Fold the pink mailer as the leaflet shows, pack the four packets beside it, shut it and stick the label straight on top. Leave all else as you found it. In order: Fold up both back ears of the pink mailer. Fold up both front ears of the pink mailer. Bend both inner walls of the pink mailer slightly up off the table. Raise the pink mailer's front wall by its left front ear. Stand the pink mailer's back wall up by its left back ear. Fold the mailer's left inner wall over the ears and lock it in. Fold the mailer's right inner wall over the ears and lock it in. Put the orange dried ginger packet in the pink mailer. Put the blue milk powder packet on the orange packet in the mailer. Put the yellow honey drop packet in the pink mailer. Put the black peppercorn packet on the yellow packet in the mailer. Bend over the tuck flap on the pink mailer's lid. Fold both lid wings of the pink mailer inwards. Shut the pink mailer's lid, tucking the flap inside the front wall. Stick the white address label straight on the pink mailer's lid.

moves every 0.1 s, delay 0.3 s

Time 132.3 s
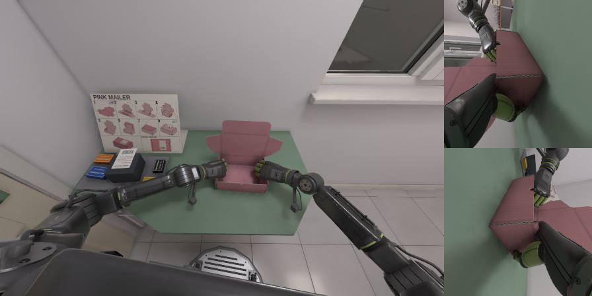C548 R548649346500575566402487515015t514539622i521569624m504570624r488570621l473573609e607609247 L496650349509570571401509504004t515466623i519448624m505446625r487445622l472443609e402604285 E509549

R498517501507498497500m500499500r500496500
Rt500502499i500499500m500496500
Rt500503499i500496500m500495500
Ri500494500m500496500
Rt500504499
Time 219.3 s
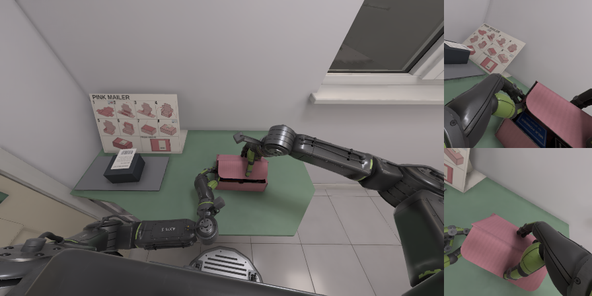C548 R523619335479596483500517598089t515494624i524599625m506599625r490540566l479539560e603574286 L493630331549534580578523442005t519465625i525442627m506449624r490457557l478458552e415619271 E509549

L499498497t497508499i499492498m500489500r500502506l500501503
Rm500498500 L498498495t497502500i499496499l501502505
L490497484498501500500t498498500i499500500l500500503
Rm500498500 L481495475496503501500r500500502l500500503
L470493489491506502500i500501500r500500502l500500502e461478498
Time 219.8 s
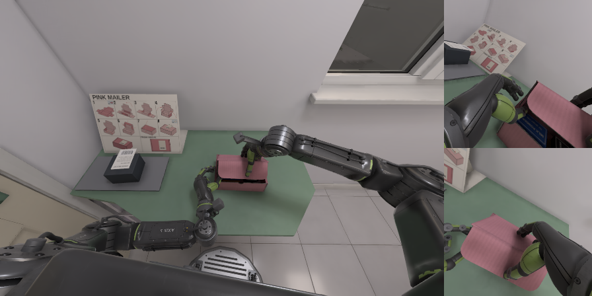C548 R523619335479596483500517599089t515495624i524599625m506599625r490540566l479539560e603574286 L493630330549535580578523442025t516474624i524433625m506435625r490459561l478460555e414619270 E509549

L464493511487508503500r500500502e452463510
Rm499497500 L471494524485509504500r500500502e459459516
Rt499502500 L482495528484510504500r500500502l501500501
L492496531484510503500
L499497532485509503500
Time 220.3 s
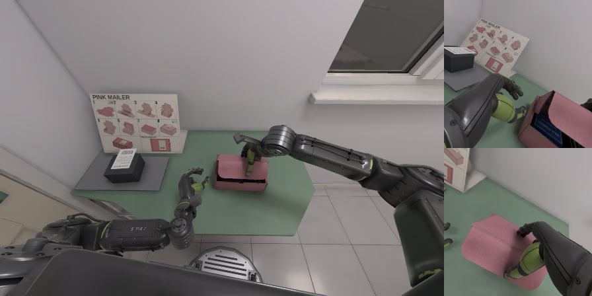C548 R523619335479596483501517598088t515495625i524599625m506599625r490540566l479539560e603574286 L479628329556551565570514430023t515472624i524434626m506435625r490459565l478460558e395605271 E509549

L502497533485509504500l500501501
Rm500497501 L503498533484510504500e500477526
Rt500503501 L503499534484510504500e502477527
L503499534484510504500
L505500532484509504500
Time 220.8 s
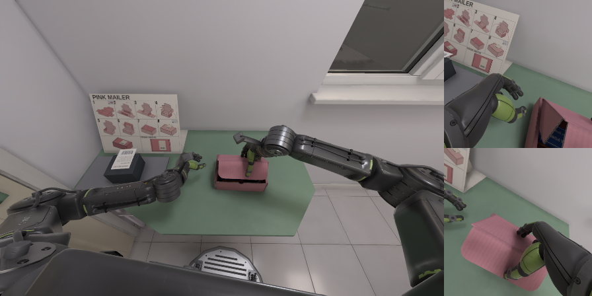C548 R523619335479596483500517599089t515495624i524599625m506599625r490540566l479539560e603574286 L477628344561568540557497418023t515472624i524434626m506435625r490460566l479461559e390594280 E509549

L508500531484509504500
L513503527484510504500
L520506524484510503500
L530511518484510503500
L537515514485510504500
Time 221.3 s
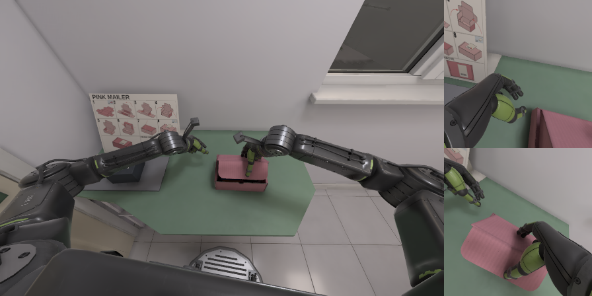C548 R523619335479596483501517599088t515495625i524599625m506598626r490540566l479539560e603574286 L481629363560580503541472413023t515472624i524434626m506435625r490460566l479461560e398583298 E509549

Rt500504500 L542517511485509504500
L544518508485509504500e561498525
Rm500497500 L541517503488508503500e555497518
Rt500503500 L534514499492505503500
L524512492496502502500
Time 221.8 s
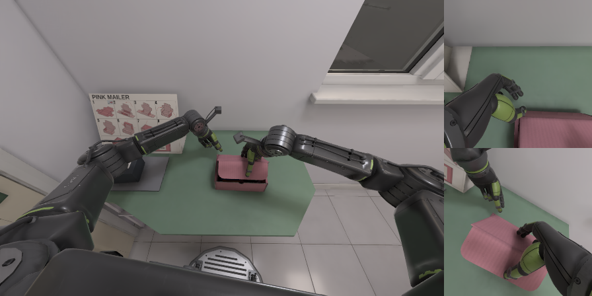C548 R523619335479596483500517599088t515496624i524599625m506598626r490540566l479539560e603574286 L501638370552579468527448419023t515472624i524434626m506435625r490460566l479461560e425583313 E509549

L515506489
L506503492500500500500
hold
Rt500502501m499497500
hold
